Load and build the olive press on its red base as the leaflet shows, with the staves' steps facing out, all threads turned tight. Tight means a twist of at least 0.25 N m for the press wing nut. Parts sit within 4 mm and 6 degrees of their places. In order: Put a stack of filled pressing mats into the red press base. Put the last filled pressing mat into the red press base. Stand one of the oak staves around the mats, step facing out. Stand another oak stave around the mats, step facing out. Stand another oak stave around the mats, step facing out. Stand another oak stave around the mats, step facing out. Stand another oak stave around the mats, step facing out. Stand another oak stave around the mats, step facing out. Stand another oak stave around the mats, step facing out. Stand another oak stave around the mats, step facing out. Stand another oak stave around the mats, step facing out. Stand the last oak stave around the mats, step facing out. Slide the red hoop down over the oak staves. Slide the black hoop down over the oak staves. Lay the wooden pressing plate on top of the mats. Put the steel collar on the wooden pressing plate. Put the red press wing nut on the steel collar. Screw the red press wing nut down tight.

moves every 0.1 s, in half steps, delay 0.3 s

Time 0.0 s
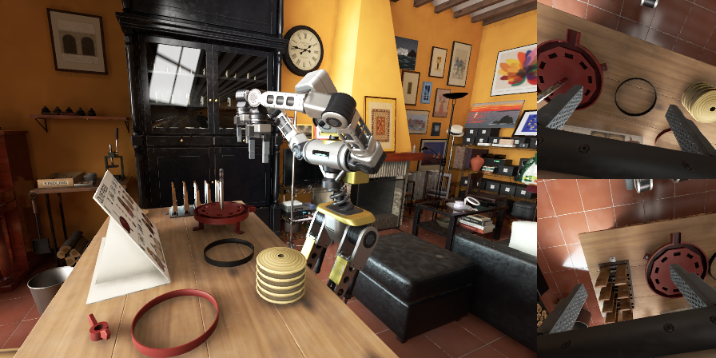C512 R471520565500600500545500411110e511478624 L493532481500600500545500411110e554489444

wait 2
R500498502498504500500
R498496504498508502500
R499492508496512504500
R497490510494516505500
R498488514492522505500
R498484516491528507500
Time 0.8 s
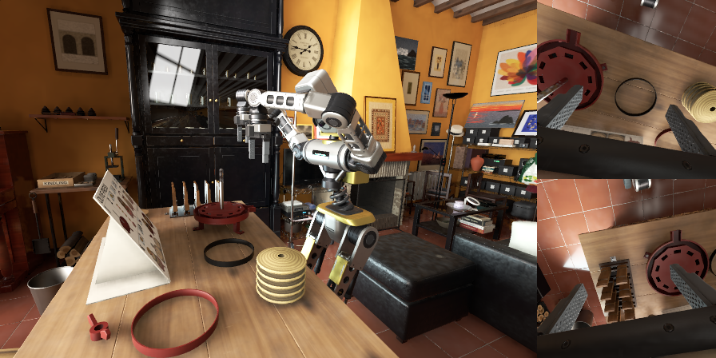C512 R471520565499600499541500409110e511478624 L493532481500600500545500411110e554489444

R498482518487532508500
R498480520485536508500e527508529
R496480523483538508500e532508531
R498478522481542508500
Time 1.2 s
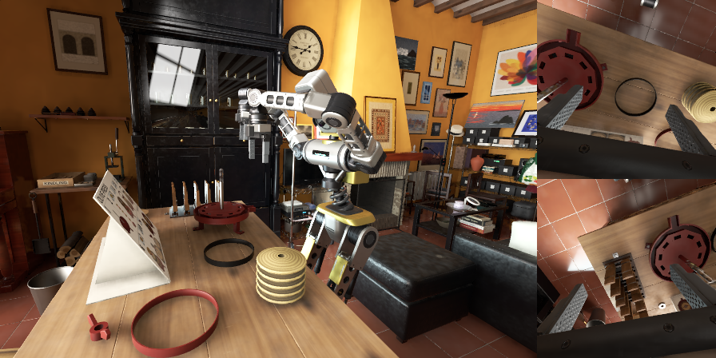C512 R470516569494600493524495403110e514479628 L493532481500600500545500411110e554489444

R498476522477546507500
R501476524474548505500
R501478524470548503500
R500476522466550502500
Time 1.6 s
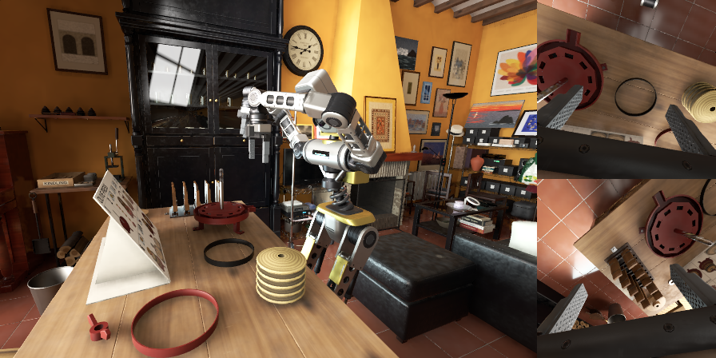C512 R470512573484597482494481402110e520482635 L493532481500600500545500411110e554489444

R502476520464550500500e530534535
R504476518461550496500
R504476514457550493500
R503476512455548491500
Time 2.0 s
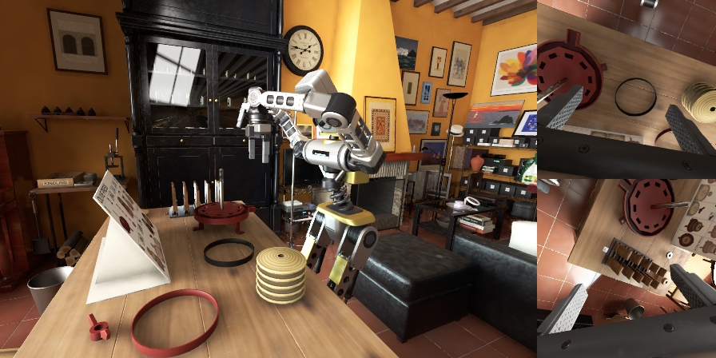C512 R470507578473591467460459418110e526489644 L493532481500600500545500411110e554489444

R505476508453546489500
R508474501448544486500
R510472495448540482500
R511472491447534480500e492552515
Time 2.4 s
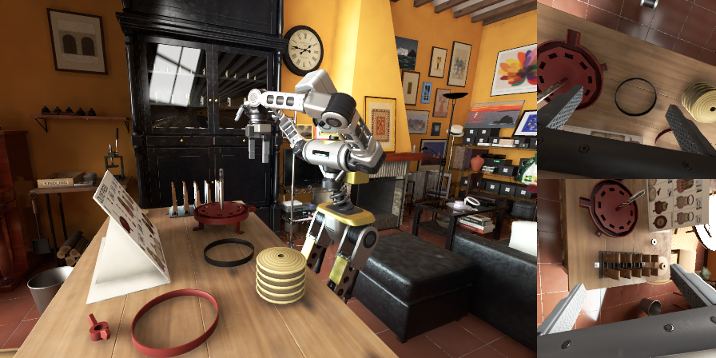C512 R470502581464581453436442450110e531498651 L493532481500600500545500411110e554489444

R512470485445530478500e483556512
R514466480445526476500e479552506
R519464476447522474500e476546503
R523462473449518471500e472542499
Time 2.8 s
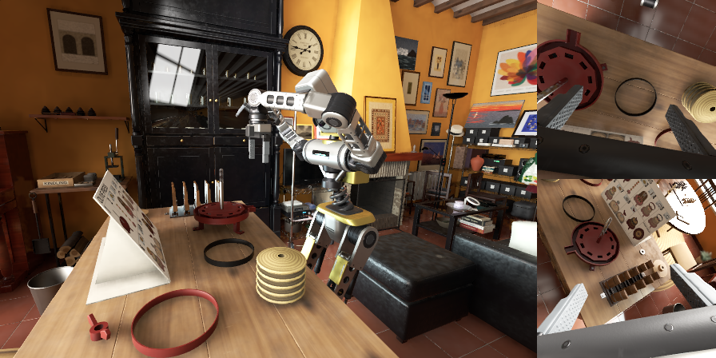C512 R473495580456561434418443501110e531510656 L493532481500600500545500411110e554489444

R527460469451512471500e467532494
R532458466452508469500e465528492
R536458464456504469500e463522490
R540456463458500470500e464512488
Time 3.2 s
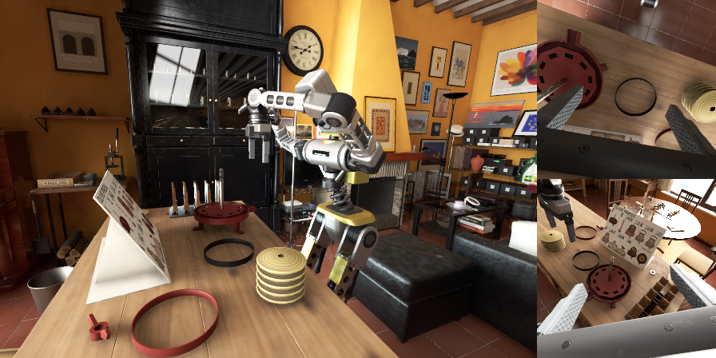C512 R477488575455544422412464531110e526520657 L493532481500600500545500411110e554489444

R542460463464496470500e464508484
R517492468487490477500e457502479
R477538472519482490500e451500471
R455566473536474498500e448494469 Le500498500
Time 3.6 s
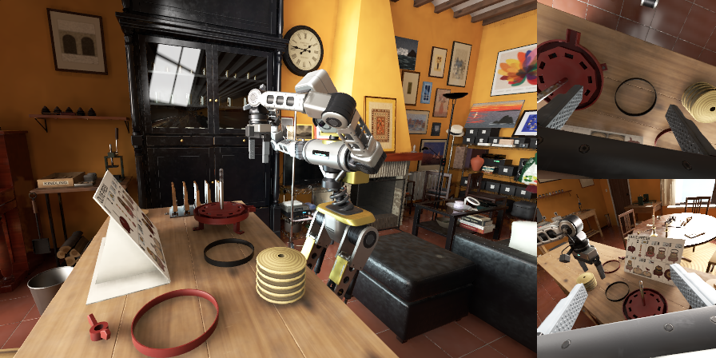C512 R486478567461524411408501540110e518525654 L493532481500600500545500411110e554489444

R457574473540470502500e454490467
R467572475541468504500e456488467
R475570477538468502500e458484464
R482564480536468502500e462486466
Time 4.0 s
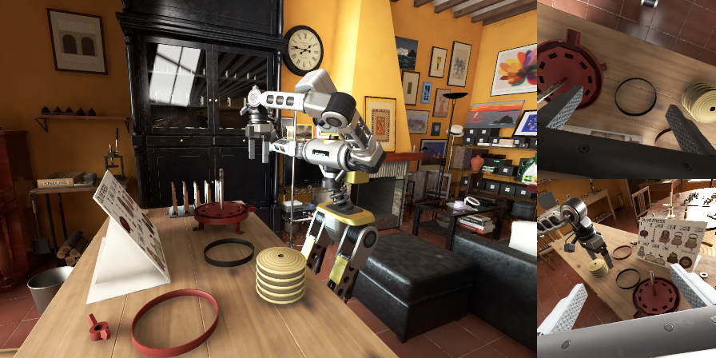C512 R481486560477539411404503526110e508525648 L493532481500600500545500411110e554488444

R486558483532468502500e466486468
R489552487530470503500e473482471
R491548491527472503500e477482472
R495540494524476501500e481484476
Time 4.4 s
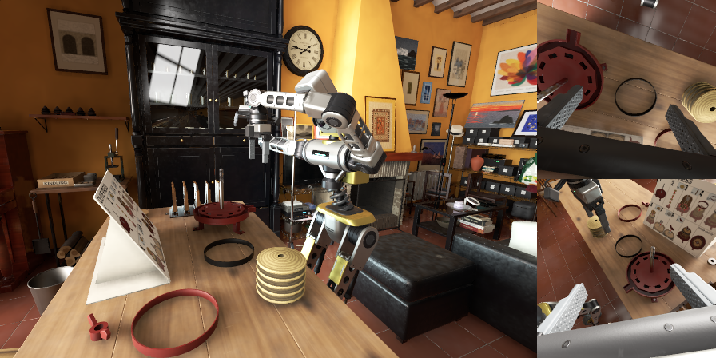C512 R476501556497563422400497502110e499522641 L493532481500600500545500411110e554489444

R498534496520478500500e483486478
R498528496518480500500e486490481
R498522498514484500500e488490483
R498516500512486501500e490488485
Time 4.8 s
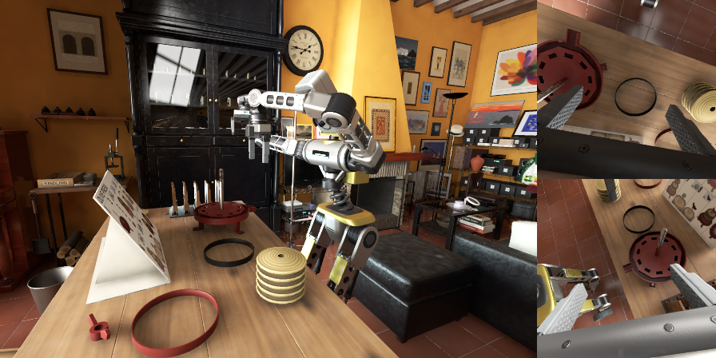C512 R475510554511577437402497480110e494518635 L493532481500600500545500411110e554489444

R498512500508490501500
R500508500506494501500
hold
R500502500
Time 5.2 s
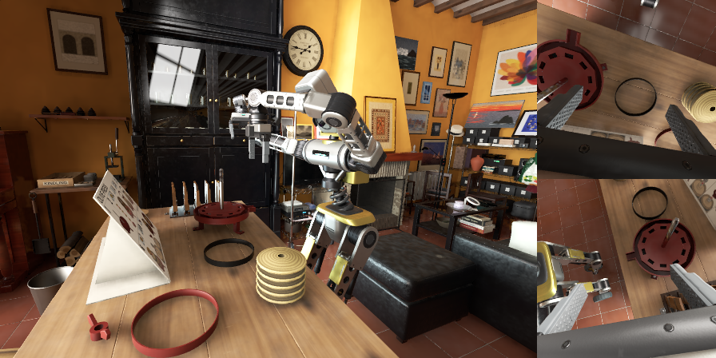C512 R474515553518583447405500468110e491516631 L493532481500600500545500411110e554489444

hold
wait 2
B499500504
B495500515
B489500531
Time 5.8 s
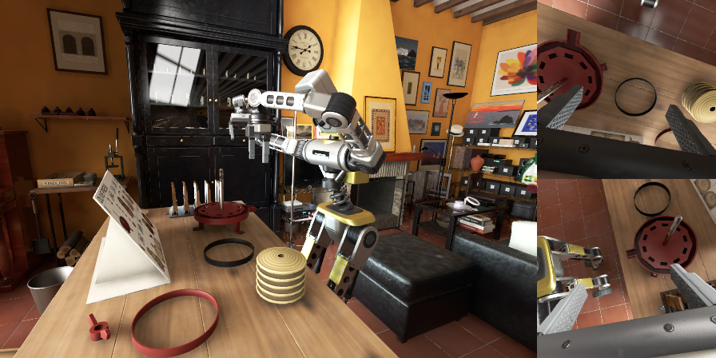C512 R474516553518584449406500466110e490516630 L493532481500600500545500411110e554489444

B484499546
R502498498 L504498498 B480499557
B477499565
L502500500 B476499569
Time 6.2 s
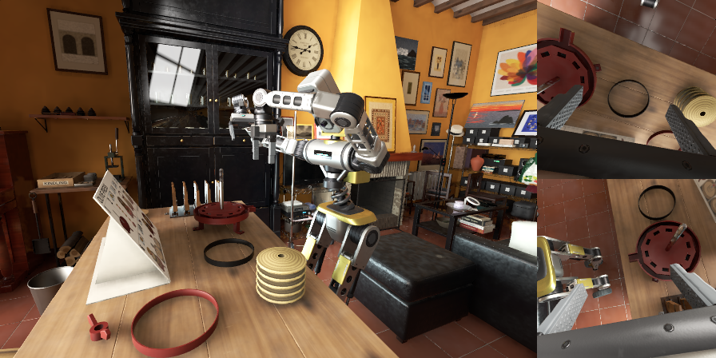C512 R476516548521584450408500461110e488516627 L500532476500600500551500414110e561489444

R502500500500498500500 L502500500 B477498568
B479498562
B482499553
B486500540
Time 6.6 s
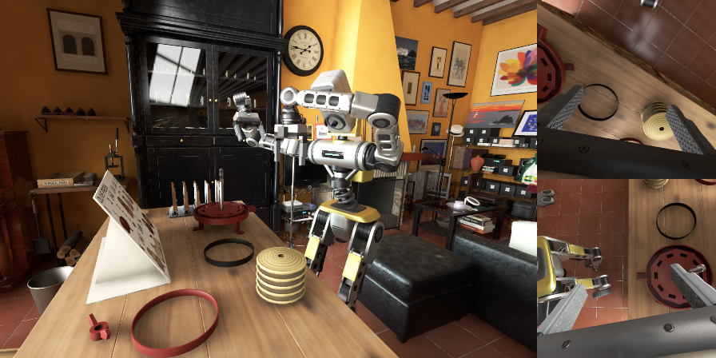C512 R486516531531584455418500443110e482516612 L524532466500600500567500426110e588489446

B491500525
R498500502 L496500502 B498500511
R496500502500502500500 B508500510
B521500522
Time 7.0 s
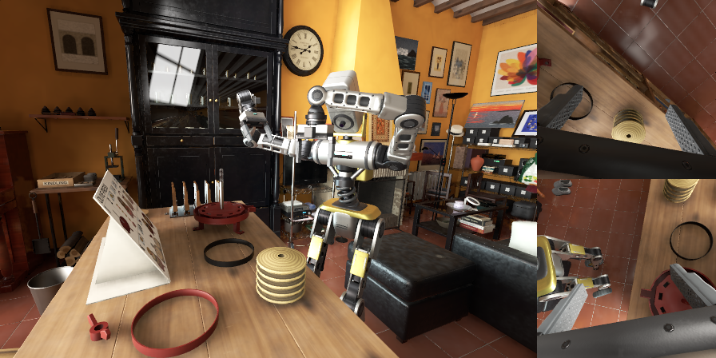C512 R495516520537584461428500431110e479516598 L542532461500600500577500436110e611489452

R499502494 L499502494 B535501538
B547502551
R499502494 B555503561
L502502498 B559504567
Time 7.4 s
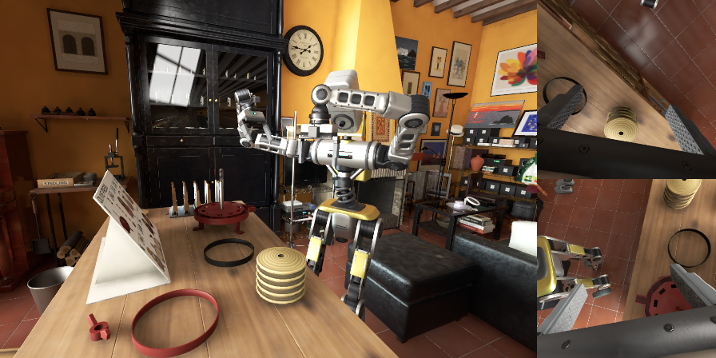C512 R494516511539584462431499428110e475516590 L543532455500600500580500440110e614489450

B560504569
B558504566
B552503560
B544502550
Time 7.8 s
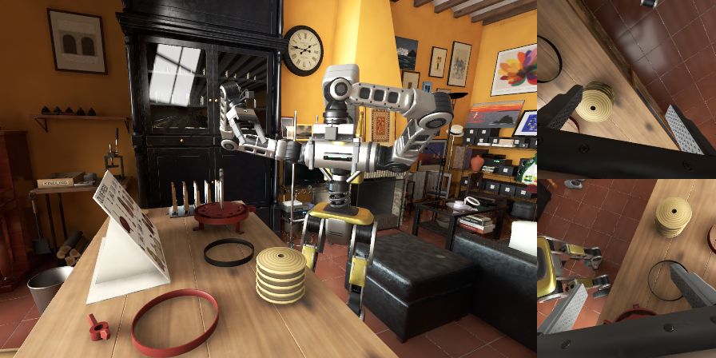C512 R490516471545584471446500416110e458516548 L550532425500600500590500457110e619489435

B533501537
L498498502 B519501522
B506501507
R499498508 L499498506 B499500493
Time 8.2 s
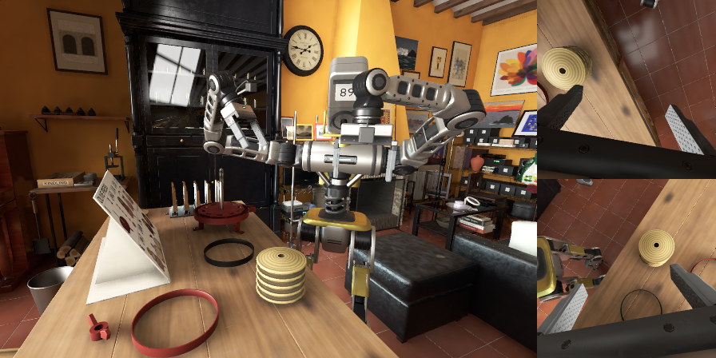C512 R494516435550584479461500408110e449516503 L560532400500600500596500473110e628489421

B499500481
B500500471
L498500498 B500500461
B500500451
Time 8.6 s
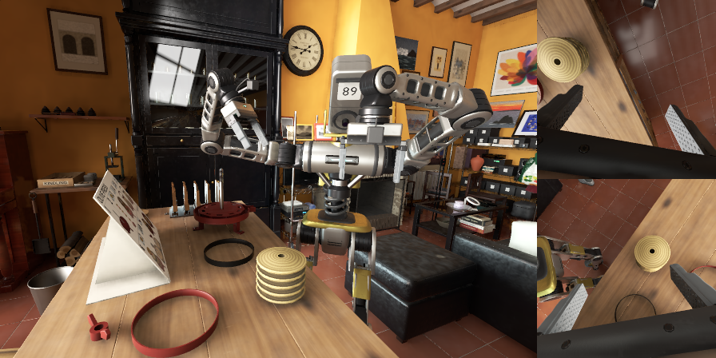C512 R494516432550584479462500408110e448516494 L561532397500600500596500474110e629489418

R498500504 B501500442
L498500500 B501500435
R498500500 B500500430
B500500426
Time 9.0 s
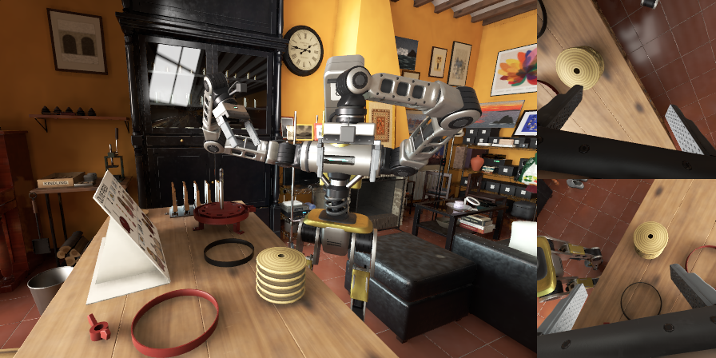C512 R485516443547584473450500413110e447516509 L546532400500600500592500461110e619489413

L500500502 B500500423
B500500422
B500500423
B500500425
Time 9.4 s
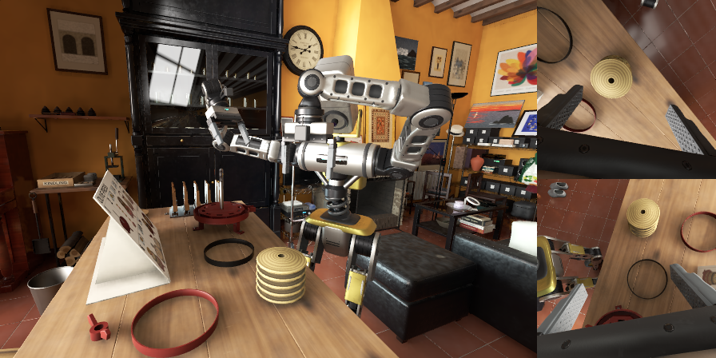C512 R473516465540584463433500426110e451516536 L524532409500600500582500442110e598489406

B500500428
B500500434
B500500441
B500500449
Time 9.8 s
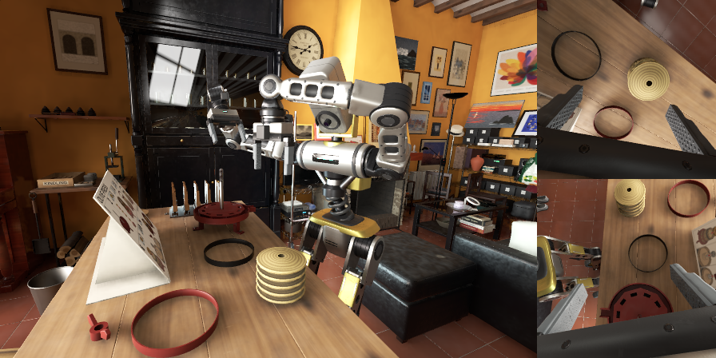C512 R467516487531584456419500442110e461516565 L505532422500600500568500427110e574489404

B500500458
R500500498 B500500468
L502500498 B500500479
B500500490
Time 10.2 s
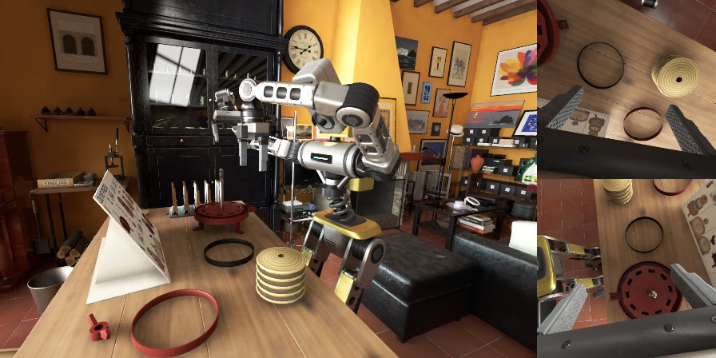C512 R465516509522584450409500459110e474516585 L489532438500600500552500415110e555489406

R502500496
L500500498
hold
hold
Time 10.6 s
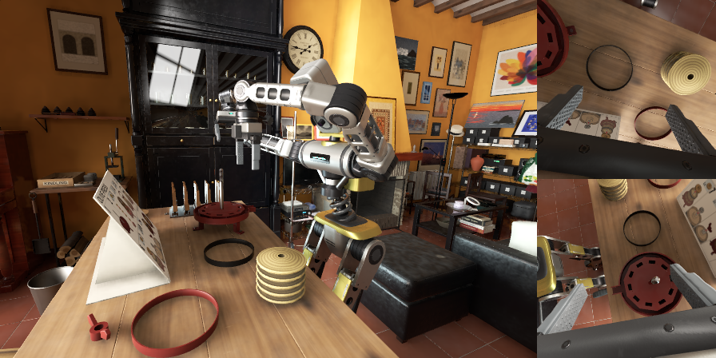C512 R465516515519584449407500464110e480516592 L486532443500600500547500412110e548489408

R505508487500500500484 L507510487502492498484
R511520471 L517522472503482494500
R520536445 L531540448509466489500
R528548428 L543556431512454485500
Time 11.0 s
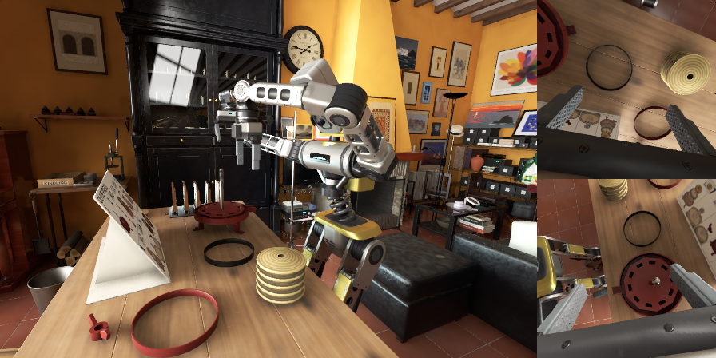C512 R465516514519584449407500464110e480516592 L486532442500600500548500412110e548489407

R535558416 L547566418514446484500
R536562409 L549568416516442484500e562540439
R536562409 L551568414519440486500e570542442
R536560409 L549568414521440488500e574548445
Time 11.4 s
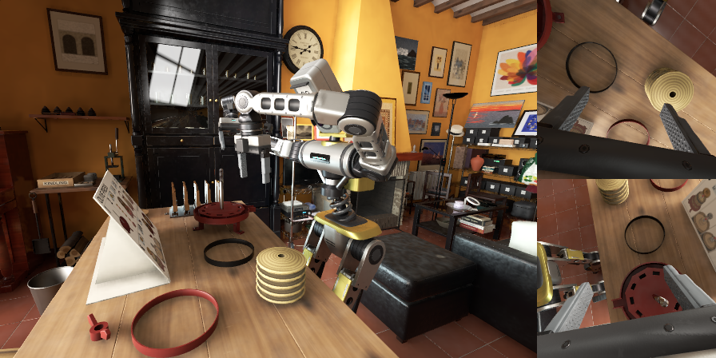C512 R471525502519584450407500464094e477517589 L494542430508599508571500429094e554494399

R536562407 L547570414523442491500e577552451
R536562407 L545570415523442493500
R536562409e478506426 L545568415522440496500
R536562409e481506422 L543566413522440498500
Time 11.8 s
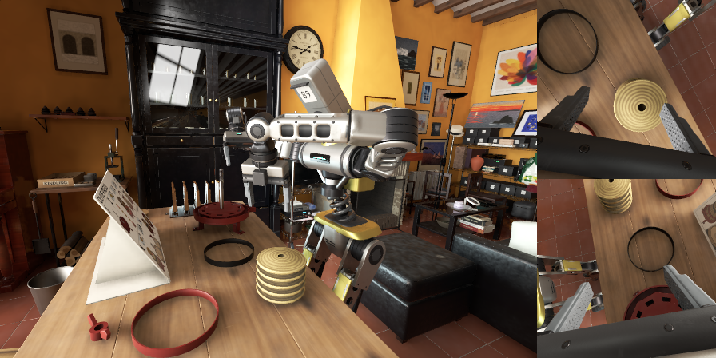C512 R479538482519584450407500464094e471519578 L505557412509596528595500468094e569503386

R536562409 L539564417522444502500
R536562407 L536558424519450504500
R534562408 L526544443513462505500
R534562410498500500500 L516528464508476503500
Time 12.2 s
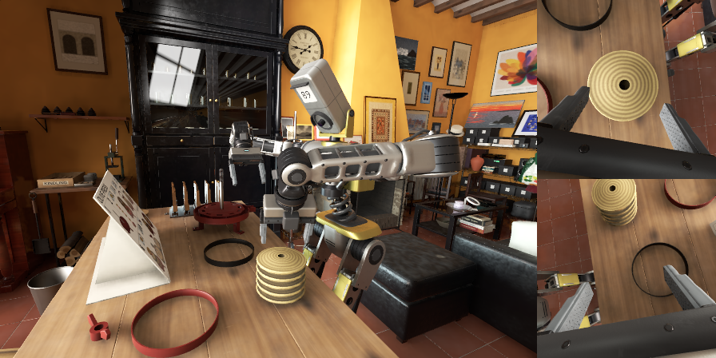C512 R487552462520584450407500464094e466520562 L514572393495589546599500512094e586515379

R534562410 L506512483
R532562410500500500500 L502502496500498500500
R531558412
R529554420 L500500500500500500500
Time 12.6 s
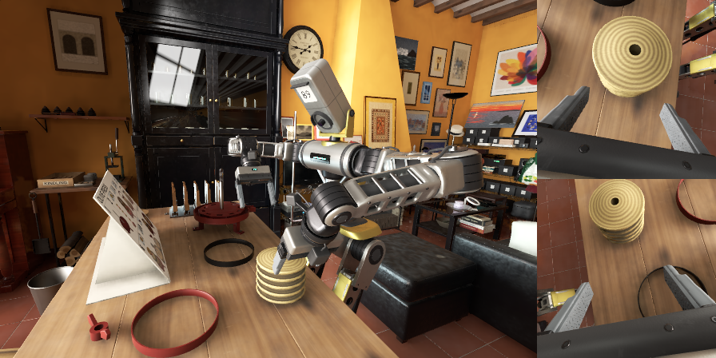C512 R496566442520584450407500463094e465525542 L520581382480584551593500537094e598523378

R522540441
R512526462
R502512482
hold
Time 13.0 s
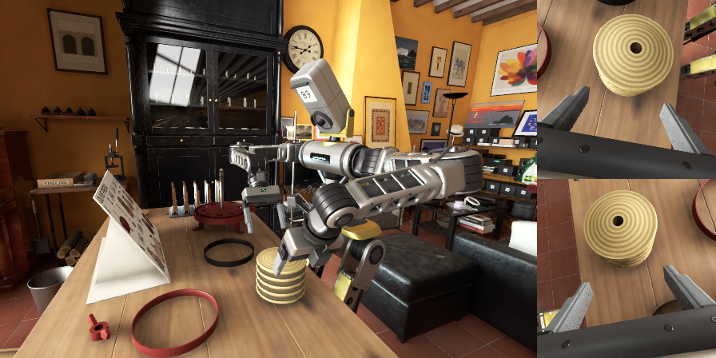C512 R504578424520584450407500463094e470531522 L520581382480584551593500537094e598523378

hold
hold
hold
R502514496e502502498 L498514504
R503532492e504512496 L495532509
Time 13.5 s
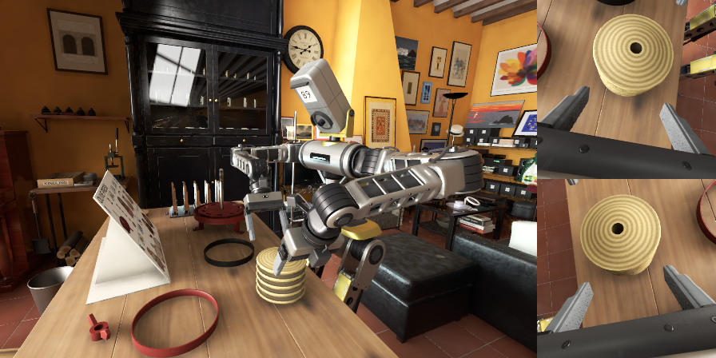C512 R504581421520584450407500463094e472533517 L520581382480584551593500537094e598523378

R503558490e507526489 L494558515
R504578485 L492576519
R504582485 L494580517e480516498
R505576487 L495576513e478516498
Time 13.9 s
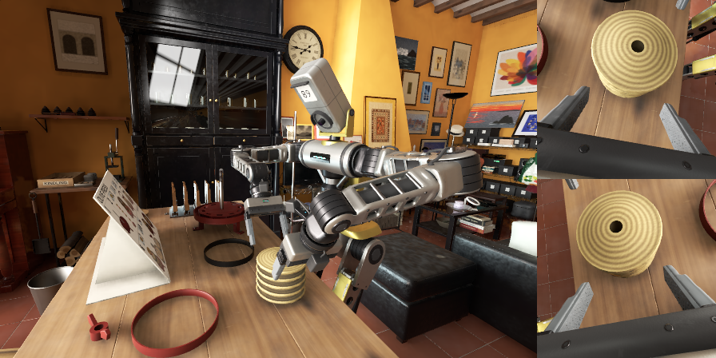C512 R505586420520584450407500463094e473534516 L519586383480584550593500537094e597523378

R505554489 L497556510e484512500
R505532491 L497534510
R507512487 L495514513
R506504483 L492502517
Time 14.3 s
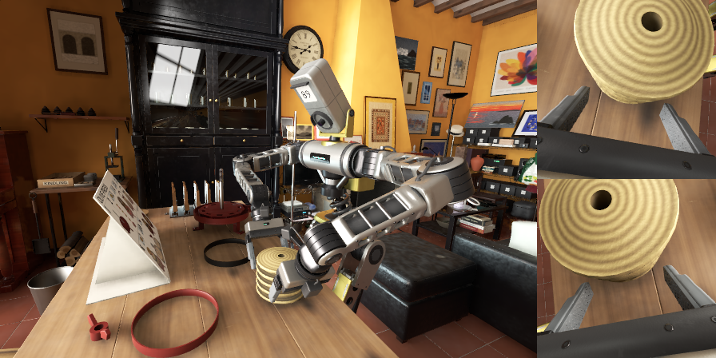C512 R506603417520584450407500463094e476542513 L518602387480584551593500536094e593527377

R506500481 L492498519
R506498483 L494496517
R505486489 L493486511
R503470492 L493472511
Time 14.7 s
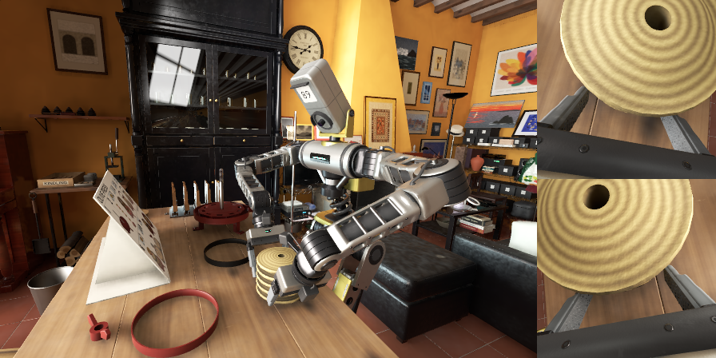C512 R507605414520584450407500463094e478545510 L517605390480584551593500537094e591529377

R502444498496500498500 L492448519
R495428511496498498500 L487430530502498502500
R483420532496496498500 L475422551502496502500
R473420549 L465422570502496502500
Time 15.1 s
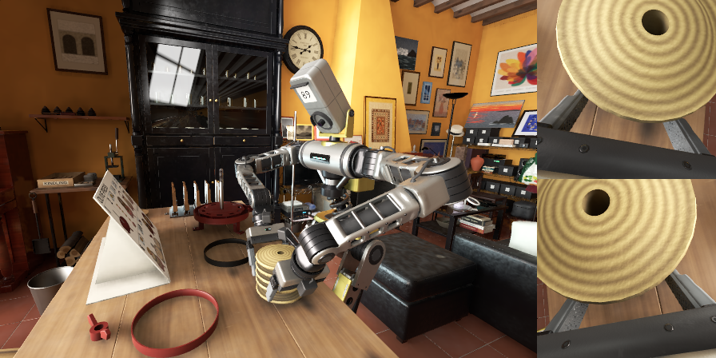C512 R507602413519585451407500463094e478544509 L516602390481585550593500537094e592528377

R466420560498496498500 L461422581504496502500e484466504
R465422564498494496500 L461422583504494502500
R467422564496494496500 L461424583502494502500
R467422564496494498500 L461424583502496502500
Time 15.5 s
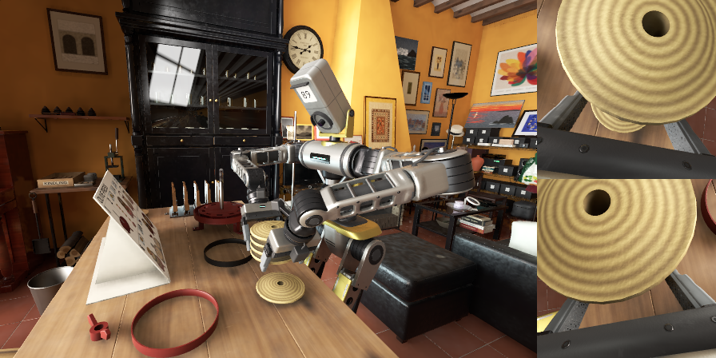C512 R501587423520585451408500461095e473536517 L511586400479585549592500539094e593523377

R465422564498494498500 L461422583504496502500
R465422564498494498500 L461422583504496502500
R465422564496494498500 L459424583502496504500e456452519
R465424566496494498500 L459424585502496504500
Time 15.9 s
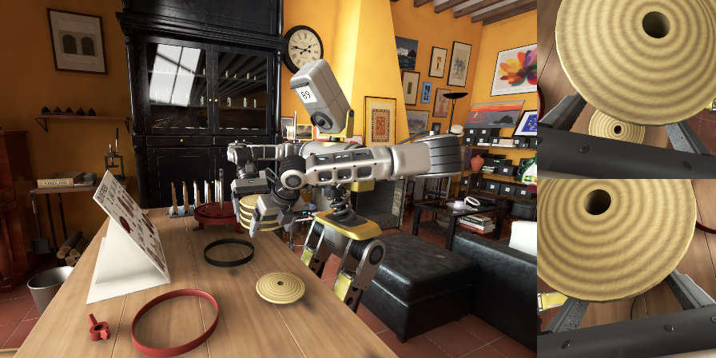C512 R492571438523585452410500457095e467529533 L503571416477585548590500544095e587515379

R465430570498494498500 L459428587502496502500
R464436572498494498500 L458434589504494502500
R460444575498494498500e507486566 L454442594504494504500
R458450579498494498500e511484567 L452448596502494504500
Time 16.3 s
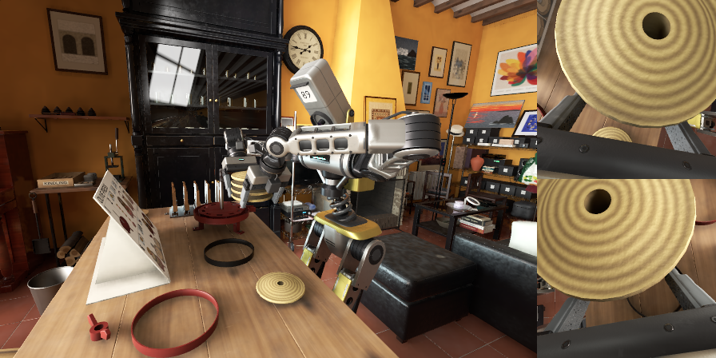C512 R483555453525584452412500453095e465524548 L495556432475585547588500547095e578506382

R457460583498494498500e513494565 L451458600502496504500
R455468585498494498500 L451466602502496504500
R455478587498494498500 L449474604502494504500e435466564
R456486589498494498500 L449482606502494504500e435470572
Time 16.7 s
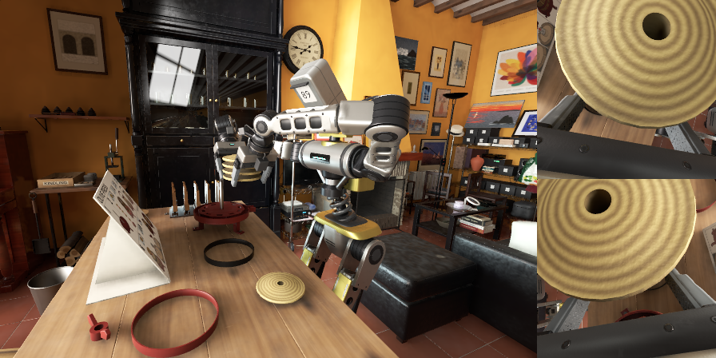C512 R473545471527584454414500449095e466521562 L485545450473585546586499551095e566497390

R454492590498494498500 L449488606504496504500e436478574
R454496590500494500500 L447492604504496504500
R456498589500494500500 L449494604502494504500
R457498587498494498500 L451494604502494504500
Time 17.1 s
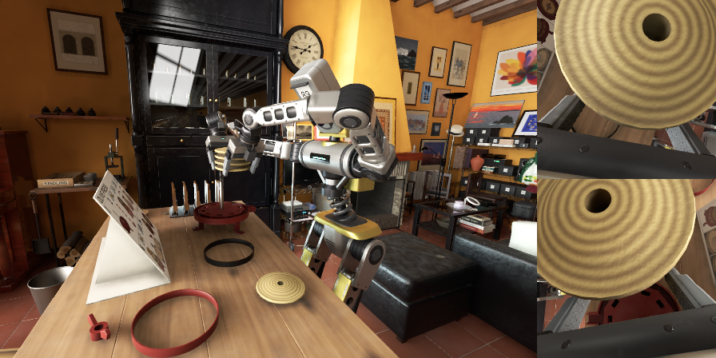C512 R462541491530584455416500446095e470522576 L475542471471585544584500555095e552490403

R460496579498496498500 L454492594502496504500
R467496564498496500500 L460492579502496504500
R479498543 L470492558
R489498525500498498500 L480492540504498504500
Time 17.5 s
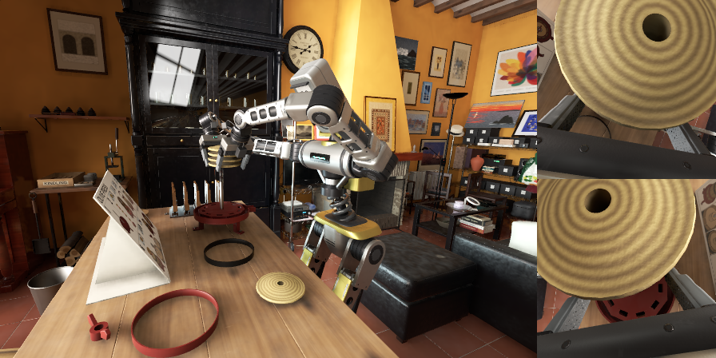C512 R451541511532584456418500442095e474524586 L465542491470585543581500558095e539488420

R499496510 L488494523
R504496498
hold
hold
